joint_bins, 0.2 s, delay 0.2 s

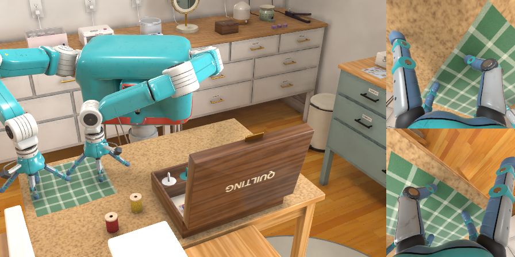R joints 103 58 -107 92 -72 66 29, 515 -256 18, 0 0 -100, -95 -32 0, 70, tips 0 -42 123, 97 0 108, 0 42 123, -96 0 109. L joints 109 11 -95 75 -71 71 99, 423 -81 16, -1 -1 -100, 95 31 -1, 70, tips 0 42 123, 93 0 111, 0 -42 123, -96 0 108. Torso joints 341. Base. Camera 1482 256 794, -87 -2 -50, -3 100 0

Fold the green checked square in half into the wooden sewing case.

128 128 128 128 128 128 128 142 128 128 128 128 128 128 128 128 128 128 128 128 128 128 128 128 128 128 128 142 128 128 128 128 128 128 128 128 128 128 128 128 128 128 128 128
